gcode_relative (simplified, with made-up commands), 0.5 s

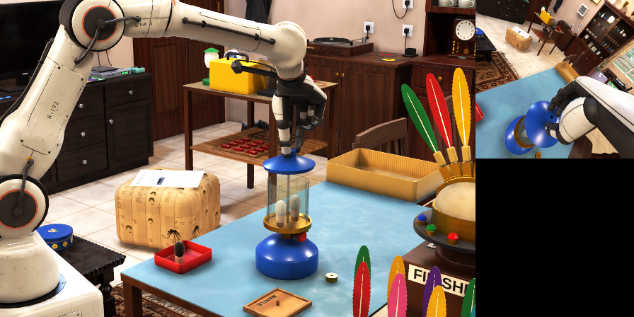R 727 4 1094, 0 0 -100, 81 58 0, 25, tips 21 42 176, 34 90 178, 8 87 177, -14 61 79, -31 59 72. Camera -313 -1223 1549, 56 77 -29, 81 -59 0

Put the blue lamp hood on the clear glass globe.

G91 G1 X-0.4 Y0.0 Z-25.6 A0.0 B0.0 C0.0 S10.3
